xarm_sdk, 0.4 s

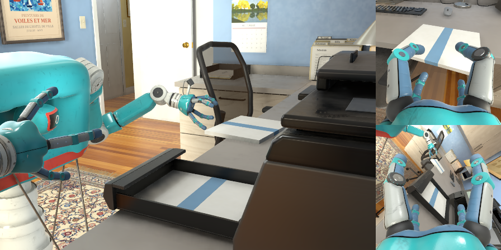R 435 -203 213, -18 98 -7, 98 18 10, 126, tips 0 -73 123, 72 0 123, 0 72 123, -72 0 123. L 311 651 58, 95 18 -26, 31 -65 69, 73, tips 0 47 123, 40 0 123, 0 -40 123, -73 0 123. Camera 927 -639 393, -47 84 -26, 88 48 -2
right.set_servo_cartesian([435.4, -202.9, 213.2, 126.0, -83.2, 154.5])
right.set_gripper_position(850)
right.move_thumb(0.0, -72.5, 123.2)
right.move_index(72.4, 0.0, 123.3)
right.move_middle(0.0, 72.4, 123.3)
right.move_ring(-72.4, 0.0, 123.3)
left.set_servo_cartesian([311.4, 651.2, 58.2, 110.8, -42.5, 86.3])
left.set_gripper_position(495)
left.move_thumb(0.0, 46.7, 123.5)
left.move_index(40.1, 0.0, 123.5)
left.move_middle(0.0, -40.1, 123.5)
left.move_ring(-72.9, 0.0, 123.2)

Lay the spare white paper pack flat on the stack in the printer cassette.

right.set_servo_cartesian([435.7, -202.8, 213.0, 125.9, -83.2, 154.6])
left.set_servo_cartesian([311.8, 656.2, 9.2, 106.8, -43.8, 81.7])
left.set_gripper_position(425)
left.move_thumb(0.0, 39.0, 123.5)
left.move_index(37.3, 0.0, 123.5)
left.move_middle(0.0, -37.3, 123.5)
left.move_ring(-72.0, 0.0, 123.2)
